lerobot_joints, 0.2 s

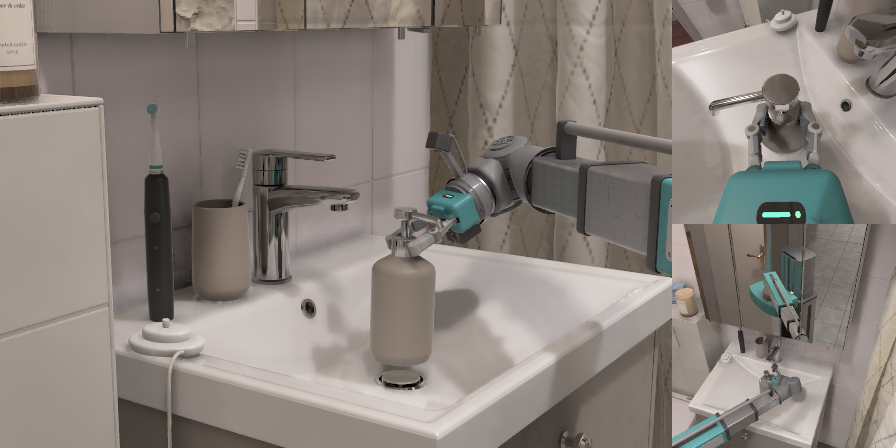R joints 69 122 102 66 -104 84, 442 -553 74, 74 54 -40, 59 -80 0, 32. Torso joints 580. Camera 483 694 353, 4 -98 -20, -100 -4 0
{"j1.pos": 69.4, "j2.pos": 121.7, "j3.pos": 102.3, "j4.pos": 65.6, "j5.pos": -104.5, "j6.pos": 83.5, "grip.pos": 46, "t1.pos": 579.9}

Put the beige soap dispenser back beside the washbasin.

{"j1.pos": 69.4, "j2.pos": 121.7, "j3.pos": 102.3, "j4.pos": 65.9, "j5.pos": -104.5, "j6.pos": 83.6, "grip.pos": 0, "t1.pos": 609.1}
